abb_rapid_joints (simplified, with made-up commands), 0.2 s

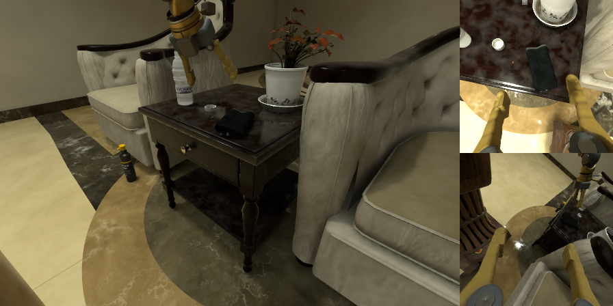R joints 138 5 13 91 45 -67 41, 458 -30 821, -25 77 -58, 88 43 19, 100. L joints 117 77 57 103 74 55 59, 519 469 710, 52 7 -85, 41 -89 18, 100. Torso joints 136. Camera 150 62 804, 63 60 -50, 68 -73 -1
T_ROB_R: MoveAbsJ [137.9,4.6,13.2,90.8,45.2,-67.3,40.6], v10, fine, tool0;
T_ROB_R: g_MoveTo 100.0;
T_ROB_L: MoveAbsJ [116.7,76.9,57.2,102.9,74.1,55.4,59.1], v10, fine, tool0;
T_ROB_L: g_MoveTo 100.0;
Set_torso [135.9];

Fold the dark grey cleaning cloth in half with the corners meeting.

Stop;
